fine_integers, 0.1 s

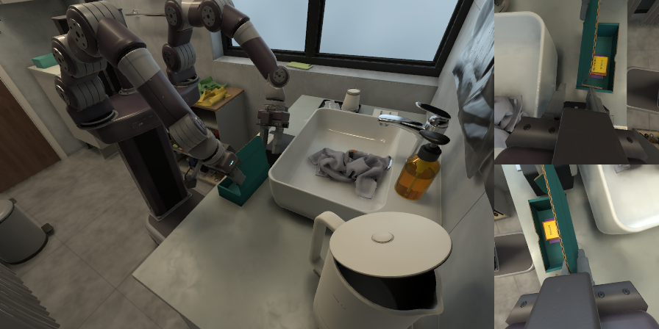R 558 -52 100, 15 44 -89, 99 1 17, 8. L 551 111 102, 18 -50 -85, -98 -2 -20, 41. Base. Camera 911 -390 559, -52 56 -64, 77 63 -7
55779,-5200,10006,-19847,-20755,-6407,763,55108,11053,10224,19675,-20257,7360,4127,0,0,0

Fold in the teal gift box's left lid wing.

55795,-5175,10036,-19880,-20714,-6461,700,55226,9145,10131,19653,-20255,7352,4127,-3,-2,0
